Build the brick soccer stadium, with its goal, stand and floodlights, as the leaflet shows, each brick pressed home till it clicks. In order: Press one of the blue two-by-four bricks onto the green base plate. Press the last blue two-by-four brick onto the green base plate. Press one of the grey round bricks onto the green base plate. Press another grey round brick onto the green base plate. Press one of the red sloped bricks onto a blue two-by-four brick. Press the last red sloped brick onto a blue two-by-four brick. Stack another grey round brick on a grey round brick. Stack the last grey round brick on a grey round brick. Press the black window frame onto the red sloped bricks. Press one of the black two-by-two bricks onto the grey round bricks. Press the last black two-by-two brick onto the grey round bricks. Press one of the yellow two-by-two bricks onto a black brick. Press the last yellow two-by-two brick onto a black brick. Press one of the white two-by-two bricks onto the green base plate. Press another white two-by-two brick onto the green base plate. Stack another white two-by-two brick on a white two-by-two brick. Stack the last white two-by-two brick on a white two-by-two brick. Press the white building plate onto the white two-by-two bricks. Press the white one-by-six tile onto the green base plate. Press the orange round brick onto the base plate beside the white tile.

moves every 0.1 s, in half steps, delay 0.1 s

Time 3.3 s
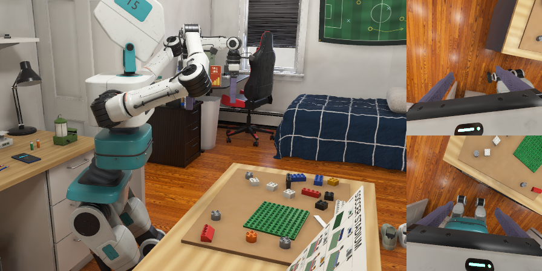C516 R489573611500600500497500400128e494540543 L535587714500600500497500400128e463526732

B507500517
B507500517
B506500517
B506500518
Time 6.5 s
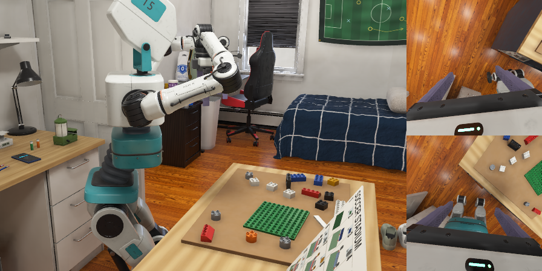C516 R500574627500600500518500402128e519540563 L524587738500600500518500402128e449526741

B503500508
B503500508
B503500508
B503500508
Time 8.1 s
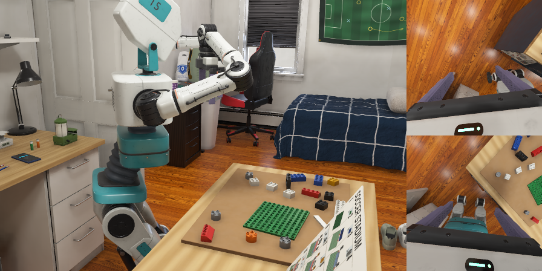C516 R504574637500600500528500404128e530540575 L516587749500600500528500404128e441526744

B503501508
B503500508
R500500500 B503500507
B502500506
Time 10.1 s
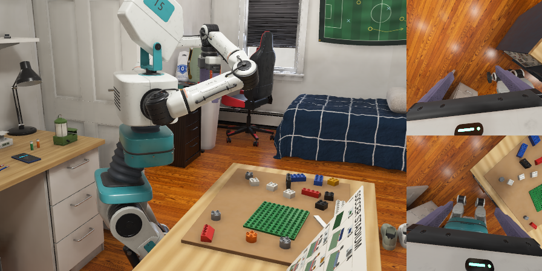C516 R506573643500600500534500406128e536540583 L510587756500600500535500406128e436526746

B505500512
B505500514
B506500515
B506500516
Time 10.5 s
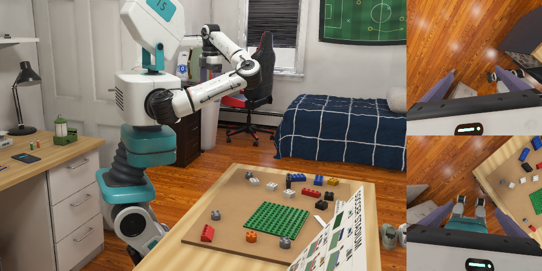C516 R507574646500600500538500407128e539540587 L507587760500600500538500408128e434526746

B506500516
B506500516
B506500516
B505500515
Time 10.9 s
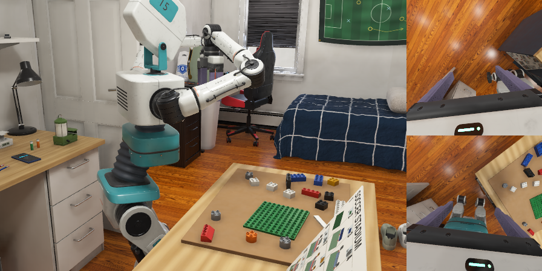C516 R508574650500600500542500409128e543540593 L503587764500600500542500409128e430526747

B505500513
B504500511
B503500509
B502500507
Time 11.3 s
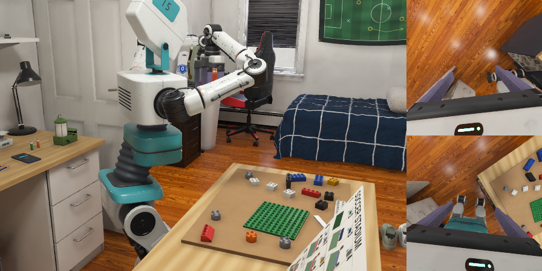C516 R509574654500600500546500411128e546540599 L499587768500600500546500411128e427526748

B502500504
hold
hold
hold
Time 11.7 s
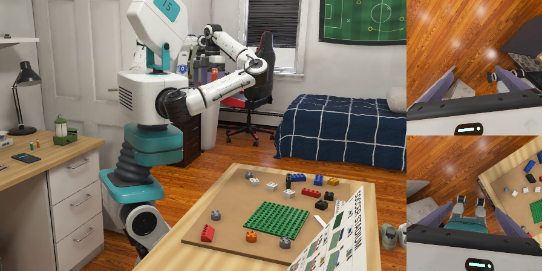C516 R509574655500600500547500412128e547540601 L498587768500600500547500412128e426526748

hold
hold
R524508492500504500500e506492470
R550516484500510500500e511482440
R573522475500516500500e510478421
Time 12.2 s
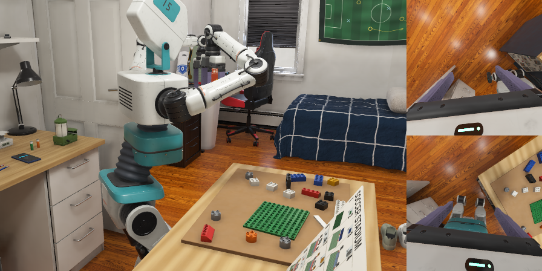C516 R511574655500600500546500411128e548539598 L498587769500600500547500412128e426526748

R587526472500518500500e505478415
R596528471500518500500e501480415
R601530468500520500500e496482424
R603532467501522498500e497494433
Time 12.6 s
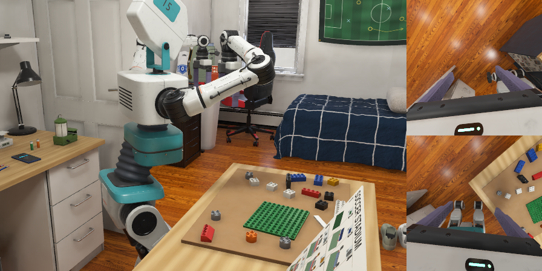C516 R529580649500600500534500406128e549535581 L498587768500600500547500412128e426525748

R603532467501522498500e504512448
R601530467500520500500e508524460
R599530468500520500500
R591528471499518497500
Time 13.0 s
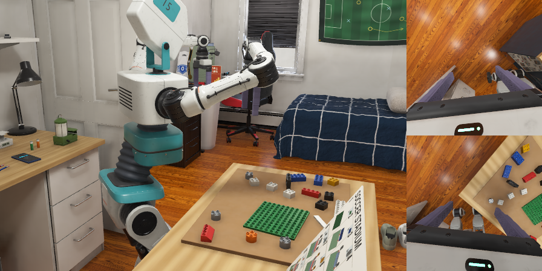C516 R551587642499600500519500402128e550537569 L498587768500600500547500412128e426525748

R580526474499516497500
R566520477501514498500
R556516482501510498500
R541512487499508497500
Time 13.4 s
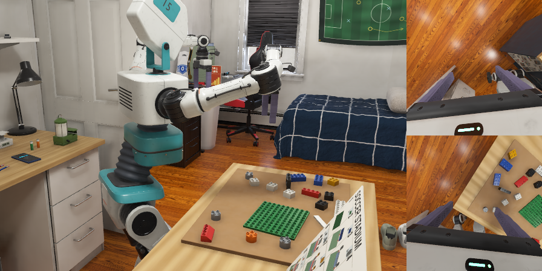C516 R569592636499600500506500400128e551542565 L498587768500600500547500412128e426526748

R529510491499506497500
R514506497
R504502499
hold
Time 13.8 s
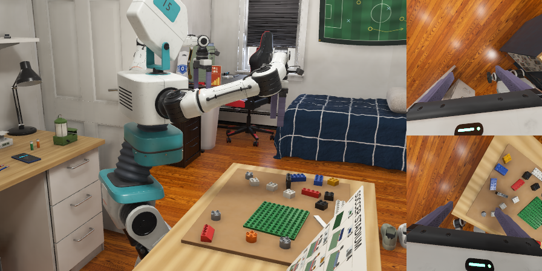C516 R575595634500600500502500400128e552543565 L498587768500600500547500412128e426526748

hold
hold
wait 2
R510516491502500501481
R519536477502498501460
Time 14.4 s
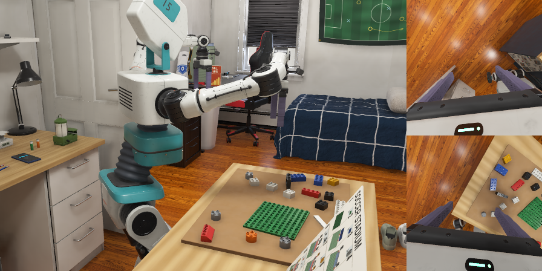C516 R576595634500600500502500400128e552543565 L498587768500600500547500412128e426526748

R527554465499494502460
R531564460500494500460
R537574456500494500464e498530463
R541580451500492500500
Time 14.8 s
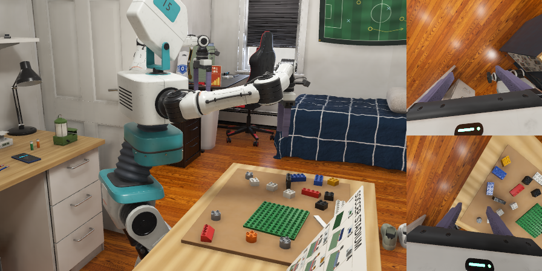C516 R581605627500600500505500400075e552549559 L498587768500600500547500412128e426526748

R541580451500492500500
R539578450500494500500
R535572455501494498500
R531564462501494498500
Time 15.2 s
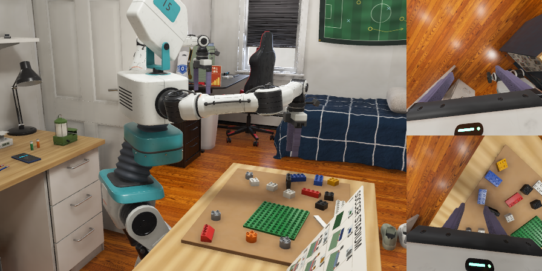C516 R590622617499600500511500401058e552557552 L498587768500600500547500412128e426526748

R525556473
R518550481500496500500
R509538488
R504526495
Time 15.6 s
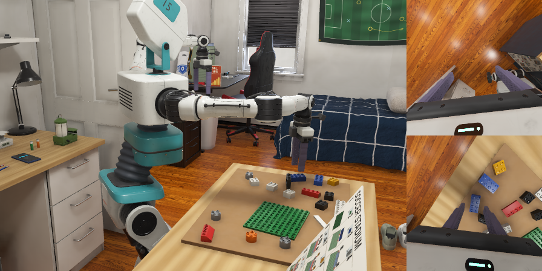C516 R595636610499600501515501401058e551562549 L498587768500600500547500412128e426526748

R500514500
R499508502
hold
hold
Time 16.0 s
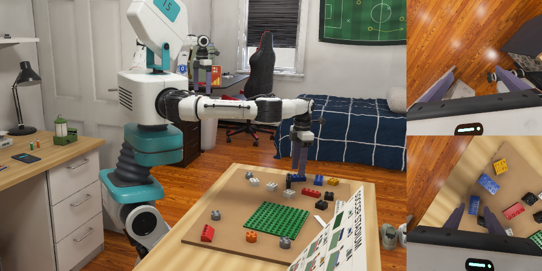C516 R595639610499600501515501401058e552564549 L498587768500600500547500412128e426526748

hold
R500500500498500499500
hold
hold
R500510500
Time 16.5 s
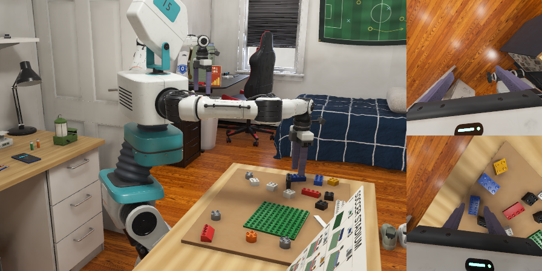C516 R595639610500600500515500401058e552564549 L498587768500600500547500412128e426526748

R497522501500500500490
R497526501
R500522500
R500514500
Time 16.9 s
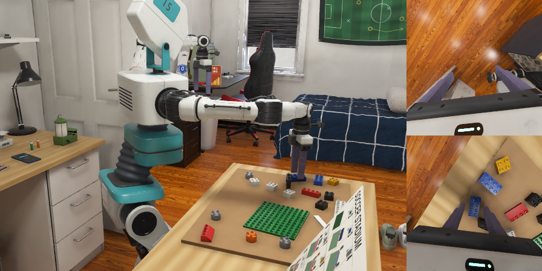C516 R595644610500600500515500401058e552565550 L498587768500600500547500412128e426526748

R500510500
hold
hold
R500500500500502500460
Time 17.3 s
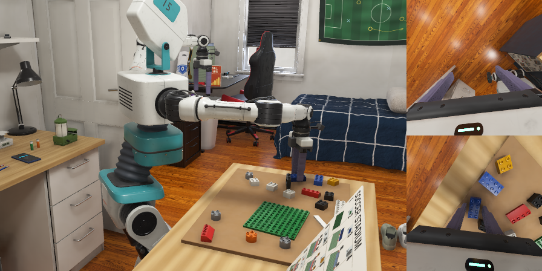C516 R595646610500600500515500401048e552566550 L498587768500600500547500412128e426526748

R500500500500502500460
R500500500500500500469
hold
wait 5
R501482498e500486500
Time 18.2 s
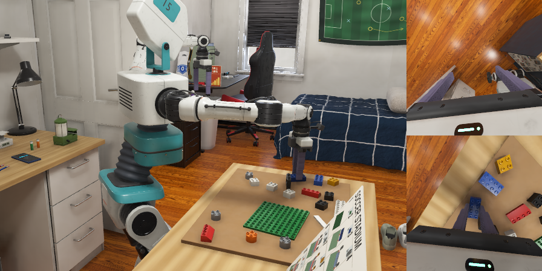C516 R595646610500600500515500401030e552566550 L498587768500600500547500412128e426526748

R501464498
R500456500
R499454497500504500500
R495448479500522500500
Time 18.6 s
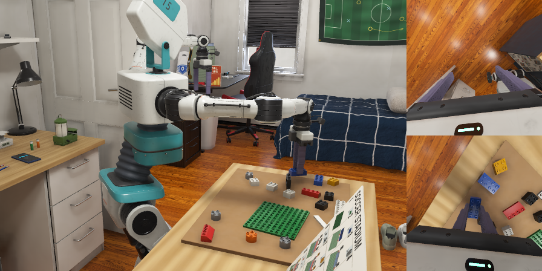C516 R595638610500600500514500401030e552563549 L498587768500600500547500412128e426525748

R488446457500540500500
R481464434500550500500
R480486420499554502500
R480500414499556502500
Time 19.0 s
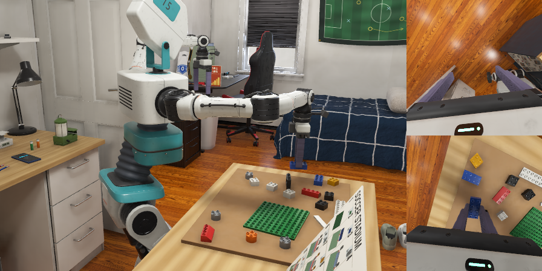C516 R592629599501600500484500401030e548560541 L498587768500600500547500412128e426525748

R478504413499554502500
R476506413500554500500
R478506413500554500500
R478506413499554502500
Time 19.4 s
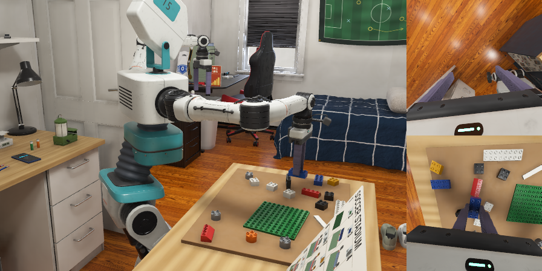C516 R588630580500600500445501417030e538562526 L498587768500600500547500412128e426525748

R478506413499554502500
R480506414500554500500
R478506413500554500500
R478506413497554501500
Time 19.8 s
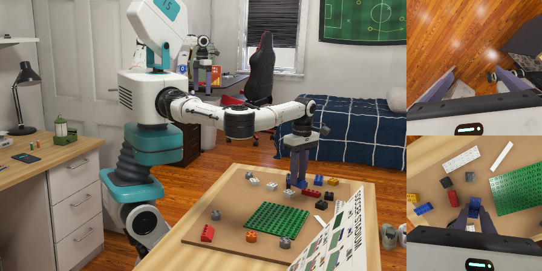C516 R584631563500600501419501442030e526566515 L498587768500600500547500412128e426525748

R478506413497554501500e446518468
R478506413500554500500e444522471
R478506413500554500500e443522475
R478506413499554502500e449516477
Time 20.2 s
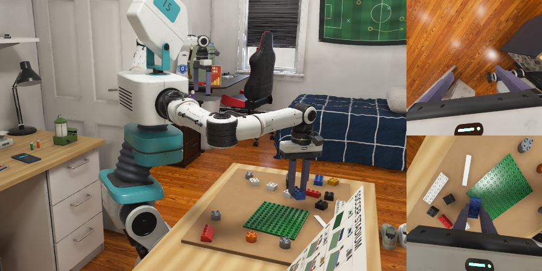C516 R579632544500600500402500479030e513570507 L498588768500600500547500412128e426526748

R480506414499554502500e453516483
R478508413498554499500
R479510416498552499500
R482516427497546501500
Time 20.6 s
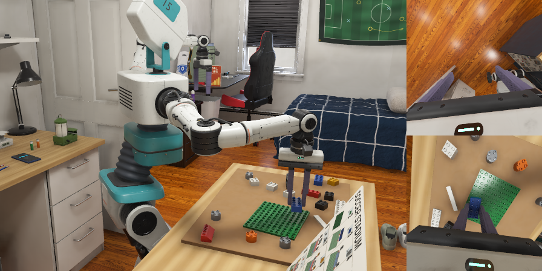C516 R573634523500600500403500525030e503573503 L498587768500600500547500412128e426525748

R488520445500538500500
R493522468500522500500
R498522489
R500516500498500499500
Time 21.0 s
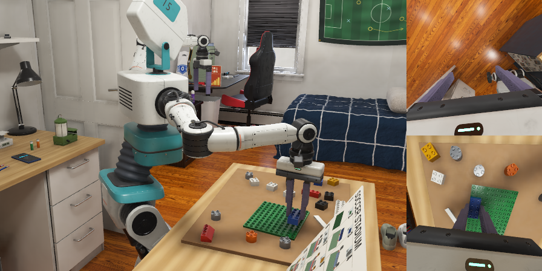C516 R571638513500600501412499547030e497574501 L498587768500600500547500412128e426525748

R501510503
hold
hold
hold
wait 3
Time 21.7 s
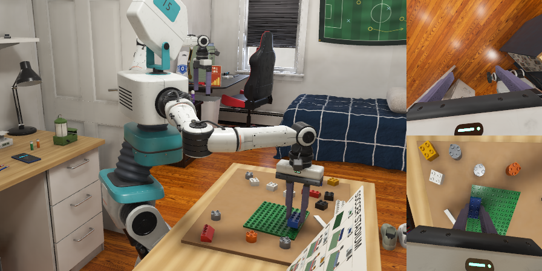C516 R571640513500600500412500547030e497574501 L498587768500600500547500412128e426525748

R499506497
R499510496
R499510496
R501508498
R500508500
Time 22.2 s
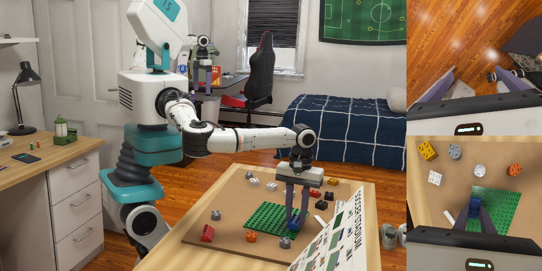C516 R571642513500600500412500547030e497574501 L498587768500600500547500412128e426525748

R500508500
R500508500
R500506500
R500506500
